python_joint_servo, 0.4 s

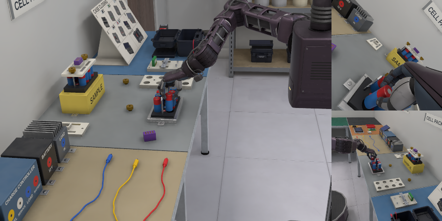R joints 97 48 -114 122 30 -68 93, 523 -143 864, 22 -5 -98, 98 1 22, 18, tips 12 23 104, 20 52 105, 5 56 105, -9 36 47, -18 35 43. Torso joints 578. Base. Camera 242 1275 1562, 18 -87 -46, -98 -18 -5
arm.servo_j([1.692, 0.845, -1.998, 2.135, 0.530, -1.184, 1.615])
arm.gripper.move(0.018)
arm.move_thumb(0.012, 0.023, 0.104)
arm.move_index(0.020, 0.052, 0.105)
arm.move_middle(0.005, 0.056, 0.105)
arm.move_ring(-0.009, 0.036, 0.047)
arm.move_little(-0.018, 0.035, 0.043)
torso.move(0.578)
base.move(0.000, 0.000, 0.000)

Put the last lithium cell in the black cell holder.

arm.servo_j([1.664, 0.818, -2.006, 2.095, 0.553, -1.176, 1.595])
arm.gripper.move(0.003)
arm.move_thumb(0.014, 0.041, 0.099)
arm.move_index(0.019, 0.044, 0.102)
arm.move_middle(0.005, 0.048, 0.102)
arm.move_ring(-0.009, 0.035, 0.047)
